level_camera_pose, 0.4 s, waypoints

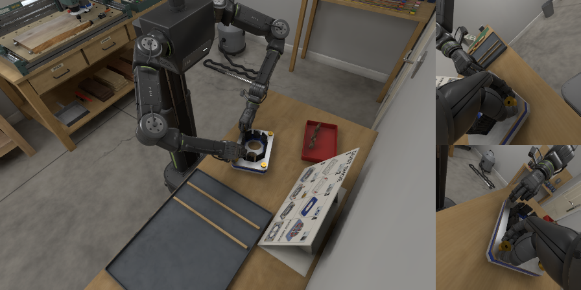R 32 969 705, -1 100 -1, 51 2 86, 17, tips 12 24 104, 21 53 106, 6 54 105, -8 33 52, -17 33 47. L 82 970 891, 0 100 0, 55 0 84, 16, tips 12 -24 104, 20 -51 105, 5 -54 105, -8 -34 52, -17 -33 47. Base. Camera 1873, -4 78 63, 100 5 0
R508742426499600499551502586017t500500500i500500500m500500500r500500500l500500500 L521743473500600500555500584016t500500500i500500500m500500500r500500500l500500500 B500500500

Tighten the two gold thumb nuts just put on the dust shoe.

R508742427499600500596501528001t502517495i498492498m499492497r500500497l500500498 L522742473500600500594500534001t501486496i498507497m500508497r500500497l500500497
